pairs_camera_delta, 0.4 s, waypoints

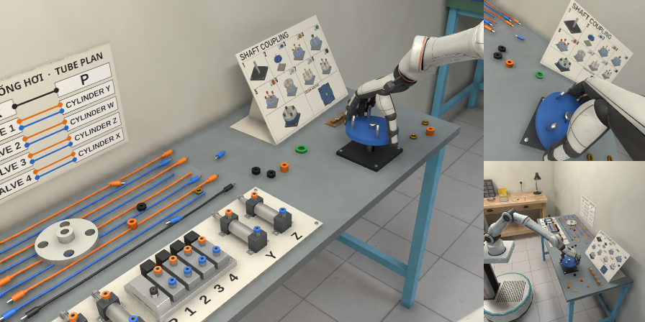R 374 -88 1529, 7 85 52, -60 -38 70, 136, tips 23 -13 175, 30 152 174, 6 149 178, -18 143 173, -40 142 149. Base. Camera 880, -4 -83 -56

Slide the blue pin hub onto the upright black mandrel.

position x=+0 y=+7 z=+6 rotation rx=+0.1 ry=+0.0 rz=+0.0 grip=-8 thumb thumb_x=-6 thumb_y=+23 thumb_z=+2 index index_x=-2 index_y=-17 index_z=+4 middle middle_x=+2 middle_y=-17 middle_z=+1 ring ring_x=+1 ring_y=-5 ring_z=+1 little little_x=+0 little_y=+2 little_z=-1
